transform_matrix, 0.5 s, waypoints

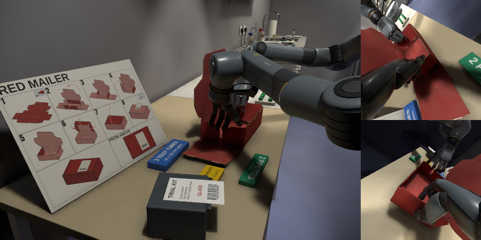R 557 -157 48, 0 3 -100, 6 100 3, 10, tips 17 27 123, 25 62 124, 6 45 71, -13 41 62. L 571 119 65, 18 24 -95, -8 97 22, 0, tips 66 -95 80, 27 -81 105, 6 -85 111, -16 -79 106. Base. Camera 354 868 404, 39 -85 -36, -91 -41 -1
right matrix: -0.998 0.059 0.000 0.557 0.059 0.998 0.033 -0.157 0.002 0.033 -0.999 0.048; gripper: 0.010; thumb: 0.017 0.027 0.123; index: 0.025 0.062 0.124; middle: 0.006 0.045 0.071; ring: -0.013 0.041 0.062
left matrix: -0.980 -0.079 0.184 0.571 -0.034 0.971 0.235 0.119 -0.197 0.224 -0.954 0.065; gripper: 0.000; thumb: 0.066 -0.095 0.080; index: 0.027 -0.081 0.105; middle: 0.006 -0.085 0.111; ring: -0.016 -0.079 0.106
base: 0.000 0.000 0.000

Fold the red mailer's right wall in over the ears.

right matrix: -0.998 0.064 0.011 0.560 0.064 0.955 0.288 -0.160 0.008 0.288 -0.958 0.048; gripper: 0.000; thumb: 0.019 0.047 0.118; index: 0.024 0.051 0.120; middle: 0.006 0.046 0.071; ring: -0.013 0.041 0.061
left matrix: -0.982 -0.080 0.171 0.571 -0.032 0.964 0.264 0.120 -0.186 0.254 -0.949 0.055; index: 0.027 -0.082 0.105; middle: 0.006 -0.085 0.112
base: 0.000 0.000 0.001
